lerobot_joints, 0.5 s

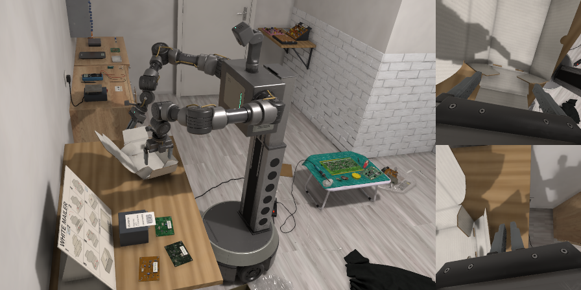R joints 97 42 -118 107 -46 -28 -40, 614 -273 90, 54 8 -84, 15 -99 0, 11. L joints 97 14 -105 91 -69 7 87, 544 72 111, 2 -14 -99, -99 -15 0, 110. Torso joints 743. Base. Camera 928 1504 1139, -37 -76 -53, -92 39 8
{"right_j1.pos": 97.4, "right_j2.pos": 41.7, "right_j3.pos": -118.2, "right_j4.pos": 106.7, "right_j5.pos": -45.6, "right_j6.pos": -27.6, "right_j7.pos": -40.4, "right_grip.pos": 10, "left_j1.pos": 96.6, "left_j2.pos": 13.8, "left_j3.pos": -104.8, "left_j4.pos": 91.1, "left_j5.pos": -68.5, "left_j6.pos": 6.6, "left_j7.pos": 86.7, "left_grip.pos": 100, "t1.pos": 742.5, "forward.pos": 0.0, "left.pos": 0.0, "turn_left.pos": 0.0}

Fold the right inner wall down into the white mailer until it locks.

{"right_j1.pos": 97.2, "right_j2.pos": 41.7, "right_j3.pos": -118.1, "right_j4.pos": 106.8, "right_j5.pos": -45.5, "right_j6.pos": -27.7, "right_j7.pos": -40.3, "right_grip.pos": 2, "left_j1.pos": 96.6, "left_j2.pos": 13.7, "left_j3.pos": -104.9, "left_j4.pos": 91.1, "left_j5.pos": -68.6, "left_j6.pos": 6.7, "left_j7.pos": 86.8, "left_grip.pos": 100, "t1.pos": 742.4, "forward.pos": 0.0, "left.pos": 0.0, "turn_left.pos": 0.0}
